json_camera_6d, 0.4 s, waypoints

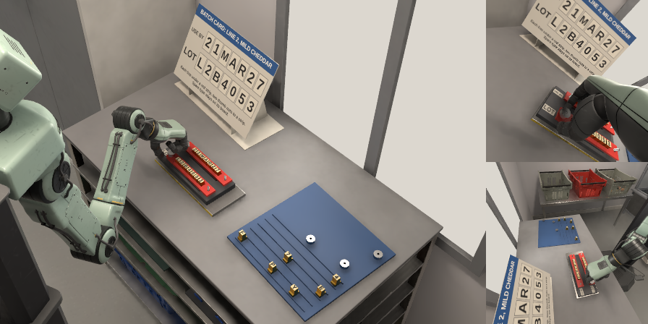R -227 -29 1933, 1 68 73, 76 -48 44, 17, tips 20 32 148, 21 85 151, 8 52 90, -13 48 79. Camera 2249, 0 -68 -73
{"arm": {"position": [-0.227, -0.029, 1.933], "rotation": [-0.649, -0.556, 0.520, 0.761, -0.479, 0.438], "gripper": 0.017, "thumb": [0.020, 0.032, 0.148], "index": [0.021, 0.085, 0.151], "middle": [0.008, 0.052, 0.090], "ring": [-0.013, 0.048, 0.079]}}

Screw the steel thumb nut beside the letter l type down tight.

{"arm": {"position": [-0.205, -0.028, 1.933], "rotation": [-0.645, -0.558, 0.523, 0.764, -0.474, 0.437], "gripper": 0.015, "thumb": [0.020, 0.033, 0.148], "index": [0.020, 0.079, 0.150], "middle": [0.008, 0.052, 0.090], "ring": [-0.013, 0.048, 0.079]}}
